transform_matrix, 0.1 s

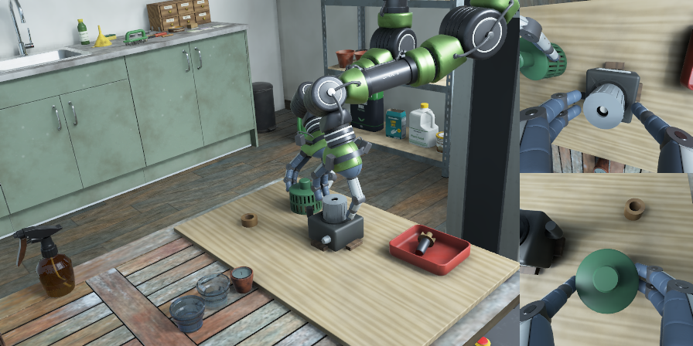R 540 -159 819, 51 7 -86, 13 -99 0, 71, tips 0 -44 145, 12 44 147, -12 44 147. L 606 -2 862, -3 -22 -97, 8 97 -22, 70, tips 0 44 146, 12 -43 147, -12 -43 147. Camera 1341 673 1381, -57 -72 -40, -75 65 -10
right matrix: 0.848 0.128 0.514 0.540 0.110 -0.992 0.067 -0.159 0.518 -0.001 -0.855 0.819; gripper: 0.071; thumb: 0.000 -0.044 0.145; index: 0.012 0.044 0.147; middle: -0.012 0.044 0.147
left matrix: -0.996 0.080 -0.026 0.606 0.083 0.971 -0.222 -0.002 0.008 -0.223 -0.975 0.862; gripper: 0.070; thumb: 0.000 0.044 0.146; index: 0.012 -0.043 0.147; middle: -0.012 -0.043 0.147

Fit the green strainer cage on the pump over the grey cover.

right matrix: 0.848 0.128 0.514 0.540 0.110 -0.992 0.067 -0.160 0.518 0.000 -0.855 0.819; gripper: 0.056; thumb: 0.000 -0.006 0.135; index: 0.012 0.013 0.141; middle: -0.012 0.012 0.140
left matrix: -0.997 0.080 -0.022 0.606 0.083 0.971 -0.223 -0.002 0.004 -0.224 -0.975 0.879
